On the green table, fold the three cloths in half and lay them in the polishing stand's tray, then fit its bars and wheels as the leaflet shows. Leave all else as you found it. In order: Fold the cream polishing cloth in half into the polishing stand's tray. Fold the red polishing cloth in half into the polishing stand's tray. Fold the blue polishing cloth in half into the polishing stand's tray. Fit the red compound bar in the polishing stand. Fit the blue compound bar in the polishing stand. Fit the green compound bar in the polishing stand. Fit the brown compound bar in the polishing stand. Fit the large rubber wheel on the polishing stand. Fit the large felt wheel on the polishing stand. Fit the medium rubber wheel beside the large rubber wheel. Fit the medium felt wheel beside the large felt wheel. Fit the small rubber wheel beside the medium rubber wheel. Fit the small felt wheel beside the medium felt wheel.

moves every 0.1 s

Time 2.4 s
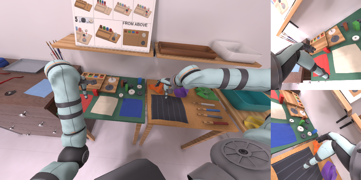C548 R546596336500600500464500593081t513490603i518589604m503590605e621533285 L443593328500600500536500407081t513510603i518411604m503410605e455604258 E479537

R500498499 L499498499
L498498499501500500500
L495497498504498499500e489504498
L489496498508496498500e476508494
L484495496512495497500e462511489
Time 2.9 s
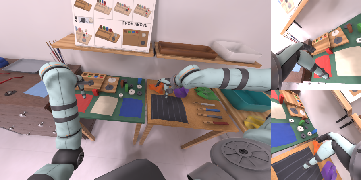C548 R546596336500600499464500593081t513490603i518589604m503590605e620533284 L440592328501600509540507409081t513510603i518411604m503410605e449606256 E479537

L484495492515495495500e450513482
L489499486515497494500e442513474
R499498498 L497506479512501492500e437510466
L507515470507504490500e435504460
L514524462501506488500e439498456
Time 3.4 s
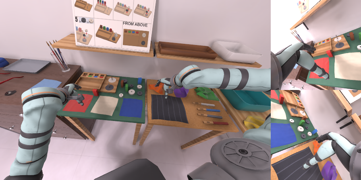C548 R546596336500600499464500593081t513490603i518589604m503590605e621533284 L438595320512595529543521412081t513510603i518411604m503410605e419611240 E479537

L517530455496507487500e446493455
R500499499 L517531453492507487500e455489459
L515527458490505489500e466487468
L510519469491503492500e478489478
L505509482495502495500e488493489
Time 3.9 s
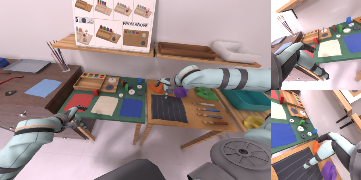C548 R546596336500600500464500593081t513490603i518589604m503590605e621533285 L448611297534593515537501407081t513510603i518411604m503410605e398607221 E479537

L502502493498501498500e495497497
Le499499501
hold
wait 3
L499497498
hold
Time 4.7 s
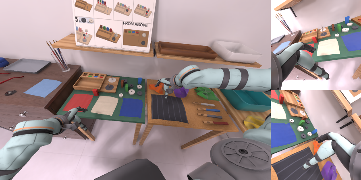C548 R546596336500600499464500593081t513490603i518589604m503590605e621533285 L448611296535593514537500407081t513510603i518411604m503410605e396606220 E479537

hold
hold
R498499498
R492503497500499500500
R484509495499497501500
R475515492498496502500e493532521
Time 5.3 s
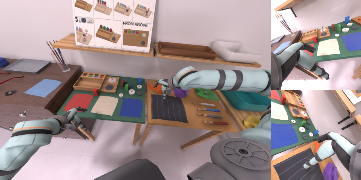C548 R542599335499600499462501592081t513490603i518589604m503590605e620537288 L448610296535593514537500407081t513510603i518411604m503410605e396605220 E479537

R467518489497495503500e488545525
R461519486497495505500e483553525
R456518483498496507500e479560522
R453516480498497508500e473565518
R454512479497499509500e468569510
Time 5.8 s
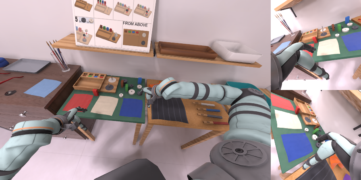C548 R520609327490599493454501589081t513490603i518589604m503590605e610567300 L448610296535593514537500407081t513510603i518411604m503410605e396605220 E479537

R456507479497501510500e465568502
R460504480497503511500e463563494
R466501482496504511500e464555489
R473498485496505509500e467546486
R480497489497505507500e472535486
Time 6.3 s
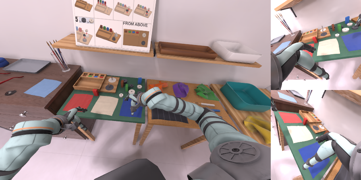C548 R499611317471595487460500592081t513490603i518589604m503590605e591599297 L448611296535593514537500407081t513510603i518411604m503410605e397606220 E479537

R486497492498504506500e480524488
R493498495499503503500e488514493
Re495506497
R500498499500500501500
hold
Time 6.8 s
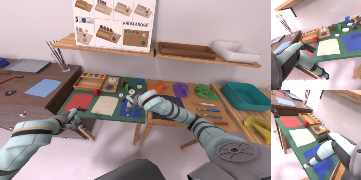C548 R495611315465593486464500593081t513490603i518589604m503590605e585606293 L448611296535593514537500407081t513510603i518411604m503410605e397606220 E479537

hold
hold
hold
R500498499
R500497498
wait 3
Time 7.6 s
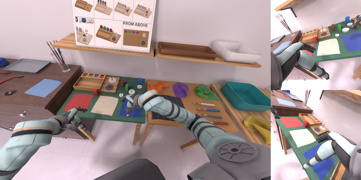C548 R495611315465593486464500593081t513490603i518589604m503590605e585606293 L448611296535593514537500407081t513510603i518411604m503410605e397606220 E479537

B503504495
B509512487
R499499500 B517522477
R496500501500500499500 B524530467
B530537459
